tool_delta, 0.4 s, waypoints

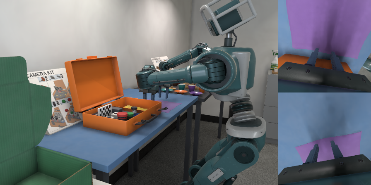R 172 379 1637, 0 100 1, 87 0 -50, 40. L 63 383 1440, 0 100 0, 86 -1 -50, 40. Base. Camera 417, 0 21 98, 100 -1 0

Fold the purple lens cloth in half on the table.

R499500521500500501500 L501504517 B500500500
